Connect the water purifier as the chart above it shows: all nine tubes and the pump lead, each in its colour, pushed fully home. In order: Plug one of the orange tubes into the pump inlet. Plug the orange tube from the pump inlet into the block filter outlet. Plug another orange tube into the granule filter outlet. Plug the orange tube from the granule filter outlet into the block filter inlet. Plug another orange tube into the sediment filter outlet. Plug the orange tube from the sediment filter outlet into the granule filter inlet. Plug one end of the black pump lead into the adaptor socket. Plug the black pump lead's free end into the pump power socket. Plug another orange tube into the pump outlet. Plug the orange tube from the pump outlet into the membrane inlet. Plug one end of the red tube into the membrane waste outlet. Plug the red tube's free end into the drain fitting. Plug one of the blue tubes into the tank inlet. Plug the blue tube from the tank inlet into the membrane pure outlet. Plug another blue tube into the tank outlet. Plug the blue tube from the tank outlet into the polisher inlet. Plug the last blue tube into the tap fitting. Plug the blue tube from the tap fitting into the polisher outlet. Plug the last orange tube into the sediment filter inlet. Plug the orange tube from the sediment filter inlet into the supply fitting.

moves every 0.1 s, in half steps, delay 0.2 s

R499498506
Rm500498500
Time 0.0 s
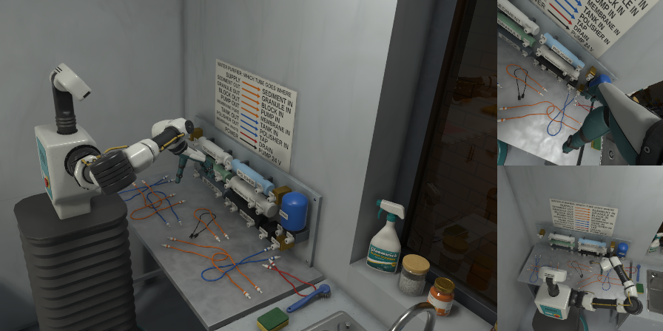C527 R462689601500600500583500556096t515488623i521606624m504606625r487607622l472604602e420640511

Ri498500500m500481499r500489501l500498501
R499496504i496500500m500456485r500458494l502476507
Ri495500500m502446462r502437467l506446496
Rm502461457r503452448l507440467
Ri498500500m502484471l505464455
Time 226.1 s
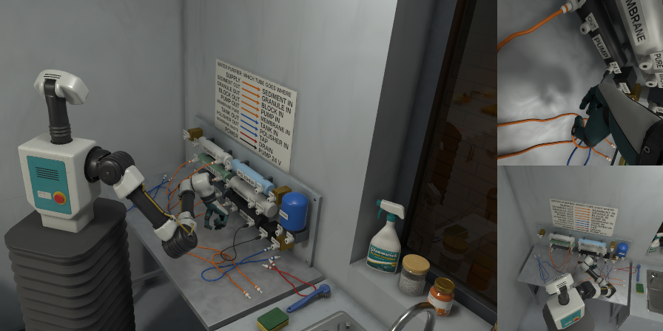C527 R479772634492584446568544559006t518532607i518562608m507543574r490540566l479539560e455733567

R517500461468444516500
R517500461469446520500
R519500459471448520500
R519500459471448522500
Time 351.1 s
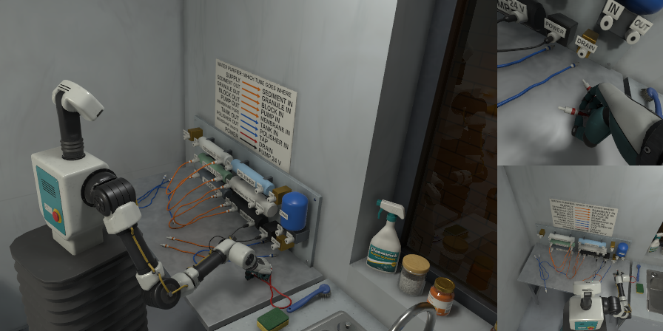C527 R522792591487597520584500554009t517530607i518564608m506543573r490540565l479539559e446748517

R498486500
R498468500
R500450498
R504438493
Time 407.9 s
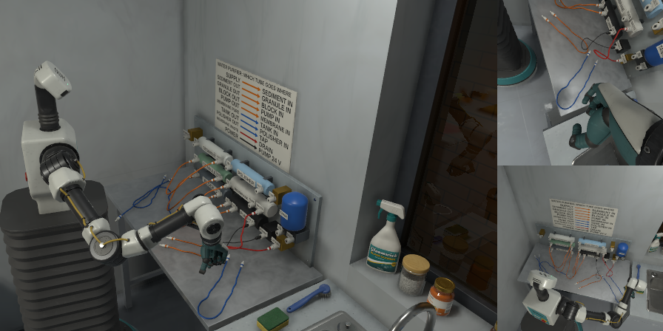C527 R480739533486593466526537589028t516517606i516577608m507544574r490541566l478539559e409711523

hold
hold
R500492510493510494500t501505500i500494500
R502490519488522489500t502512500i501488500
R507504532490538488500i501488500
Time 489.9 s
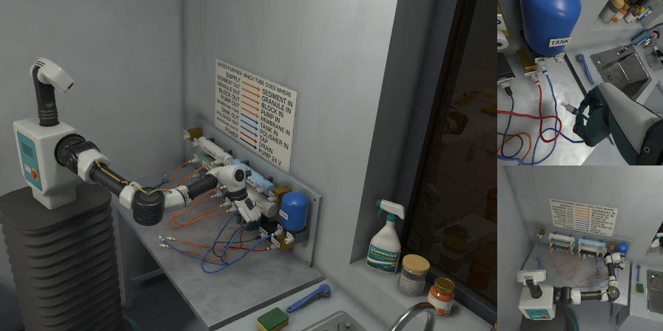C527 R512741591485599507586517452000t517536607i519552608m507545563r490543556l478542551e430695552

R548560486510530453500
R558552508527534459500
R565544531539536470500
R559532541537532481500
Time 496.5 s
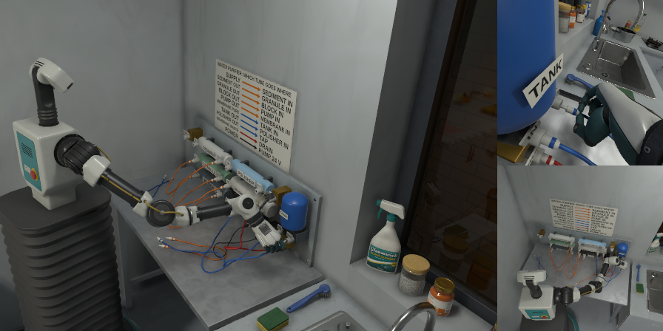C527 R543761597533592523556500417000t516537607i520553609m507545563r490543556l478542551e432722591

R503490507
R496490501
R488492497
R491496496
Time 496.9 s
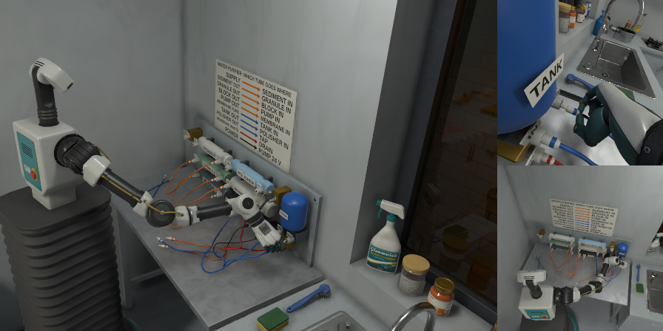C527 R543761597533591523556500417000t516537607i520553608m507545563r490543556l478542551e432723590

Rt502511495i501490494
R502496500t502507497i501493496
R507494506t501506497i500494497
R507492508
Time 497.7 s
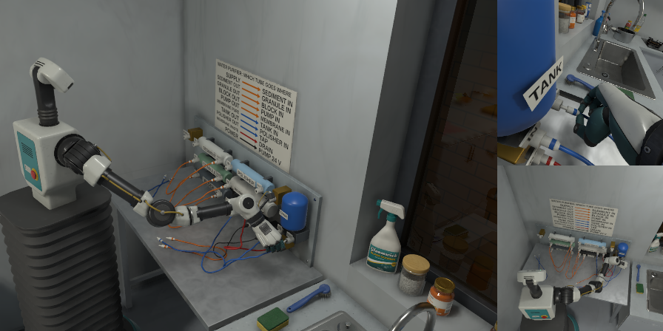C527 R543761596533591523556500417000t516536607i519553609m507545563r490543556l478542551e433722591

Rt503512494i501489493
Rt503513493i502488492
hold
hold
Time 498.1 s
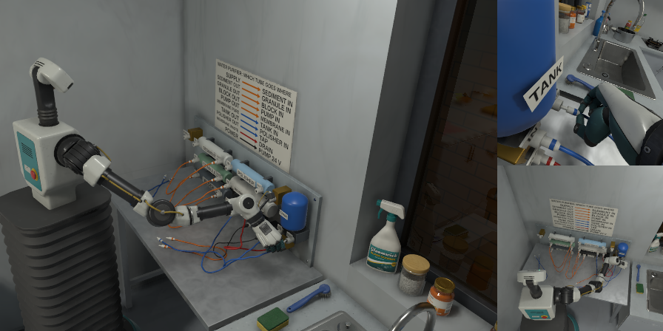C527 R543761597533591523556500417000t516536607i519553608m507545563r490543556l478542551e433722591

R496492501
R488494497
R489498495
R493504494t502511494i501490493
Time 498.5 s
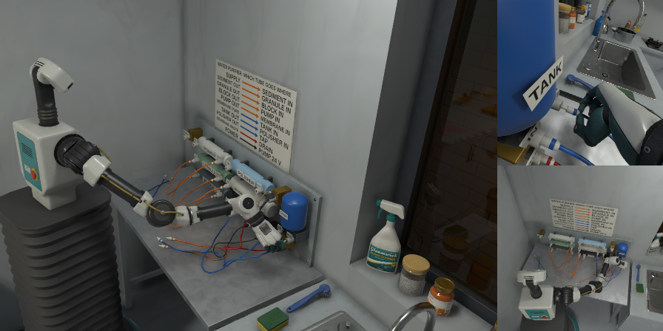C527 R543760596534591523557500418000t516537607i520553608m507545563r490543556l478542551e432723589

R502498498t502507496i501493496
R507494506t502506497i500494496
R507492508
R503496507
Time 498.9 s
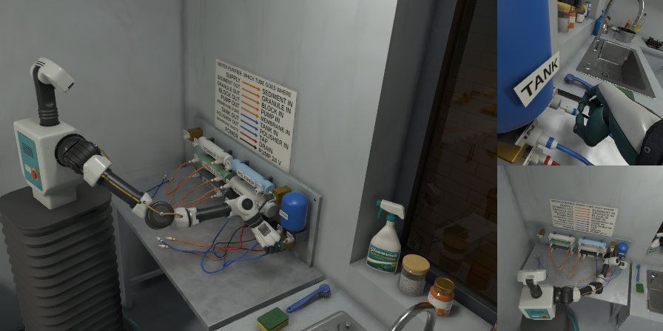C527 R543761596534591523557500417000t516536607i520553609m507545563r490543556l478542551e432722590

R501494504t502507497i501493496
Rt502508496i501492495
Rt503509496i502491495
Rt503511495i502490494
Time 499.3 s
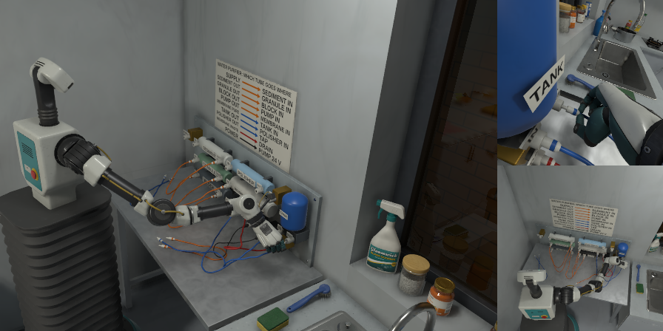C527 R544761596533591523556500417000t516536607i519553608m507545563r490543556l478542551e433722592

Rt503512494i503489493
Rt503513493i502488492
hold
R501490504
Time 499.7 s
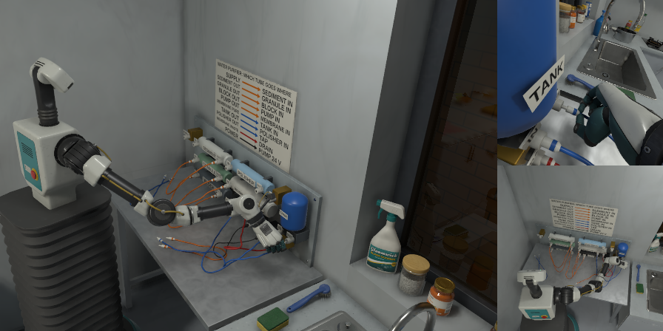C527 R544761597533591523556500417000t516537607i519553608m507545563r490543556l478542551e433722592

R501488504
R501484506
R500482508
R500480508
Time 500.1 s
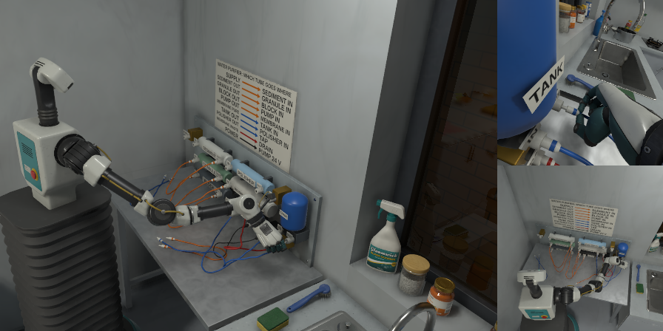C527 R544761596533592523556500417000t516537607i520553608m507545563r490543556l478542551e433722592

R502482509
R504486509
R503494507
R501488506
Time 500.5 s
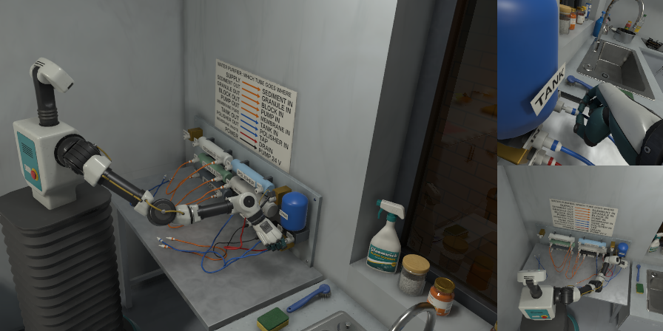C527 R544759597533592523556500417000t516537607i520553609m507545563r490543556l478542551e433721592

R498484508
R501486506
R501492504
hold
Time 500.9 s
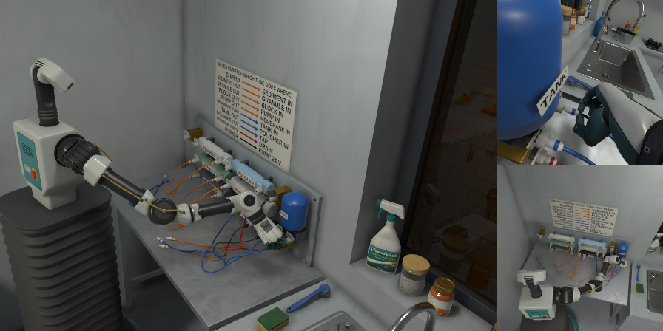C527 R544759597533592523556500417000t516537607i520553609m507545563r490543556l478542551e434721592

R501492504
hold
hold
hold
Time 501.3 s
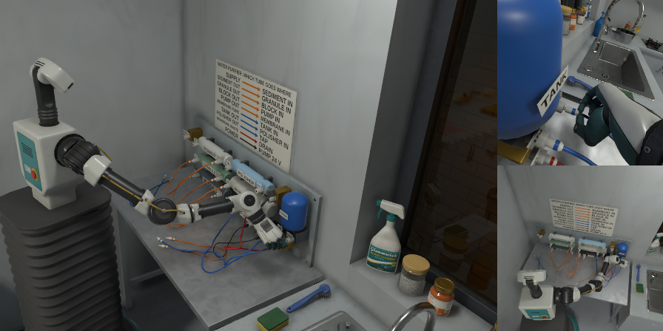C527 R544759597533592523556500417000t516537607i520553609m507545563r490543556l478542551e434721592

hold
R497492503
R495492503
R499492504
R503492505
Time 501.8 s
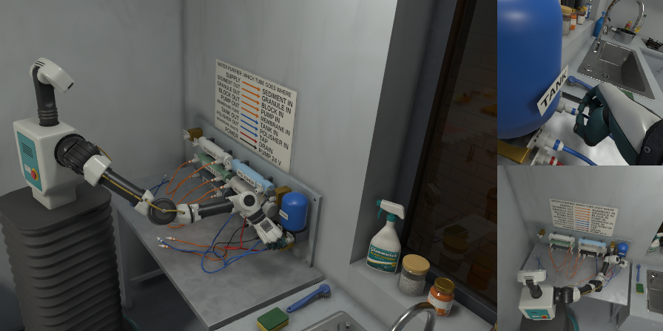C527 R544759598533592523556500417000t516537607i520553609m507545563r490543556l478542551e433721592

R504492509
R507494514
R508494518
R509490523
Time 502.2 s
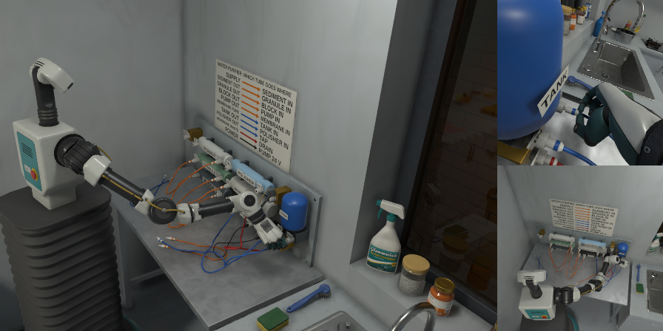C527 R544759598533592522556500417000t516537607i520553609m507545563r490543556l478542551e434721594

R511486523
R512486521
R513484517
R515482516
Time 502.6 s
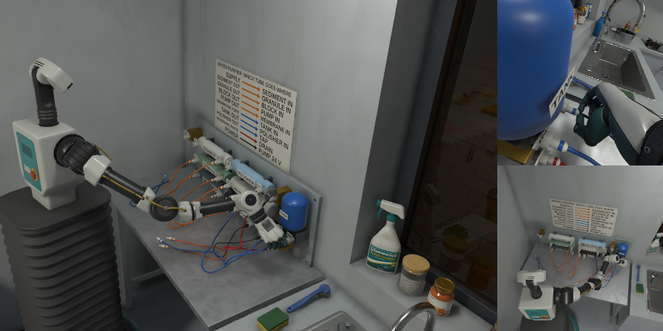C527 R545759599533592522556500417000t515537607i520554609m507545563r490543556l478542551e435719597

R516486512
R514490511
R505490507
R497492503
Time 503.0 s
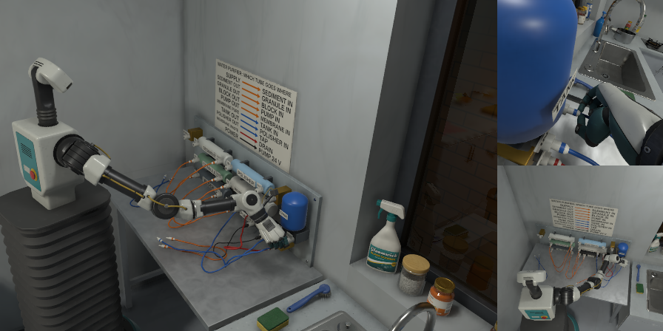C527 R546759599533592522556500417000t513537606i520553609m507545563r490543556l478542551e436718598

R493492503
R493492503
R493490503
R495490503
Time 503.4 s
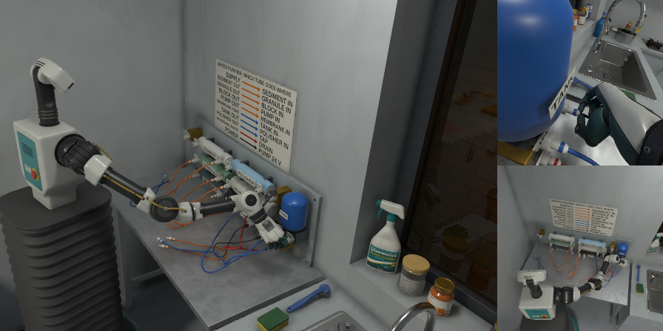C527 R546759599533591523556500417000t514537606i520554609m507545563r490543556l478542551e434720595

R501492506
R503492507
R503490507
R503490507
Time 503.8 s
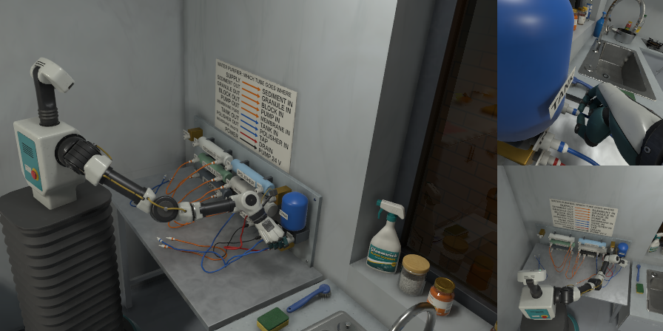C527 R546759599533592523556500417000t514537606i520554609m507545563r490543556l478542551e435720595

hold
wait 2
Rt504510494i501489492m500500501r500500501
Rt504504497i501496495m500499505r500499504l501498502
Rt503497500i499504498m500498508r500498508l501498505
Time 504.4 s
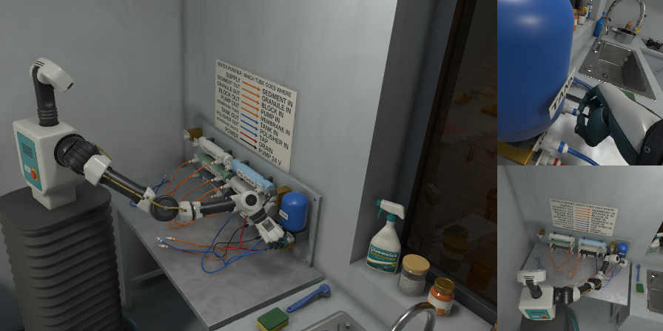C527 R546759599533592523556500417000t514537606i520554609m507545563r490543556l478542551e435720596

Rt503495500i499508499m500500506r500499506l501498507
Rt503496501i498508500m499500506r500500502
Ri498505500m499500505r500500502l500500503
Ri499501500m500500503r500500502
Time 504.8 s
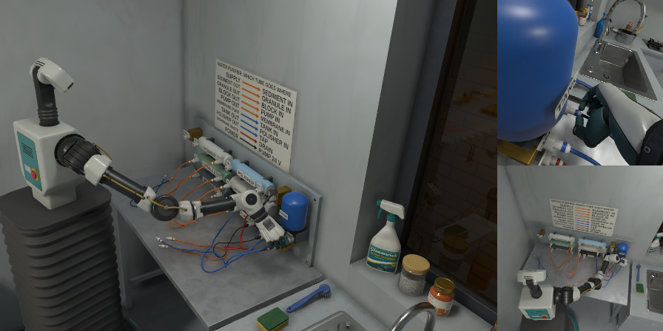C527 R547758600534591523557500418005t517532606i519561608m506544571r490541563l479539558e435719596

Rl500500501
R490492498496494499500i500499500r500500501
R480482498490484498500r500499501
R466474505486468499500
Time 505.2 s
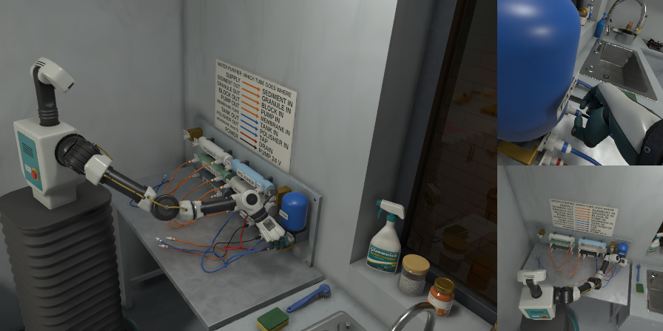C527 R546758600533592522559498419006t518532607i518562608m506543574r490541565l479539559e435720595

R450472516481454504500
R437474527478444507500
R428478538477442509500
R425482545479440514500
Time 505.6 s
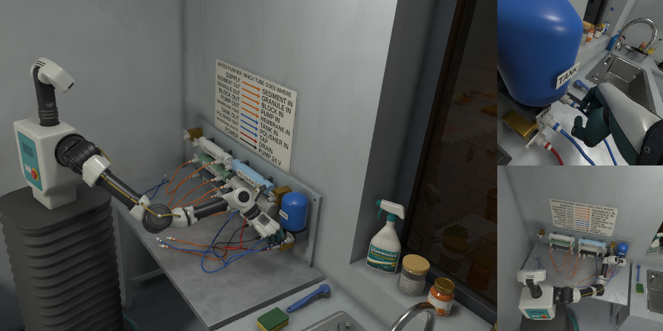C527 R537753602525595519580491440006t518532607i518562608m506543574r490540566l479539559e429724579

R426486547482440517500
R425488551484438517500
R423490553484438515500
R421492554488438516500
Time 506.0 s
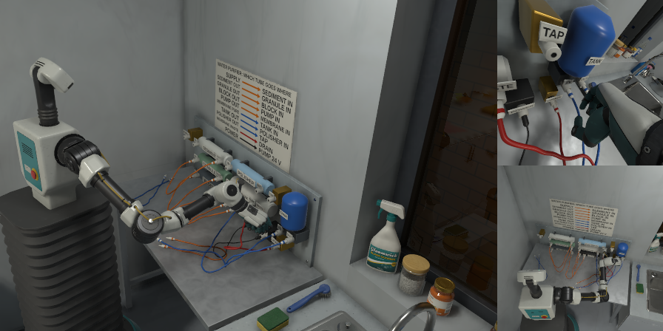C527 R520751612509599512598494481006t518532607i518562608m506543574r490540566l479539559e425719565

R420492558490438516500
R417492562494438517500
R414494565498438518500
R414496567502438517500
